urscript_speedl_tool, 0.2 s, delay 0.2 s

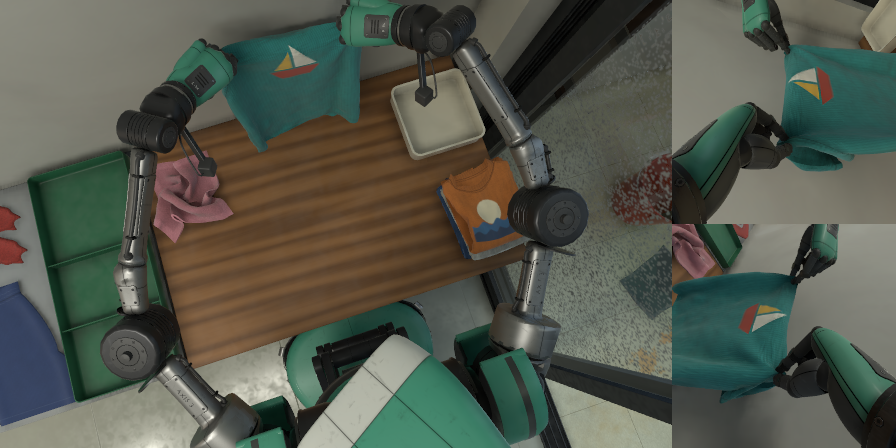R 27 748 487, -20 75 63, -98 -16 -12, 0, tips 15 38 125, 17 52 126, 6 45 63, -10 43 56, -22 42 51. L -212 744 406, -20 75 63, -81 23 -54, 0, tips 16 -48 123, 16 -66 125, 7 -45 63, -10 -43 56, -22 -42 51. Base. Camera 1164, 0 99 17, 100 0 0

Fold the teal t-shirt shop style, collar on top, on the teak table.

speedl(in_tool([0.059, -0.016, 0.074, 0.00, 0.00, 0.00]), a=5) # right
rq_move(255) # right
set_thumb([0.000, 0.000, 0.000]) # right
set_index([0.000, 0.000, 0.000]) # right
set_middle([0.000, 0.000, 0.000]) # right
set_ring([0.000, 0.000, 0.000]) # right
set_little([0.000, 0.000, 0.000]) # right
speedl(in_tool([0.064, 0.023, 0.065, 0.00, 0.00, 0.00]), a=5) # left
rq_move(253) # left
set_thumb([0.000, 0.000, 0.000]) # left
set_index([0.000, 0.000, 0.000]) # left
set_middle([0.000, 0.000, 0.000]) # left
set_ring([0.000, 0.000, 0.000]) # left
set_little([0.000, 0.000, 0.000]) # left
set_base([0.000, 0.000, 0.00])
